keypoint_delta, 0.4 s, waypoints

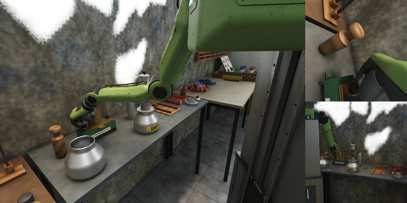R -354 380 707, -3 90 43, -100 0 -6, 23, tips 15 20 124, 16 73 125, 7 43 74, -10 41 66. Base. Camera 480, -1 34 94, 100 2 0

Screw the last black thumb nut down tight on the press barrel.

R509506490467489520500489515t500511500i500489500m500500500r500500500 B500500500
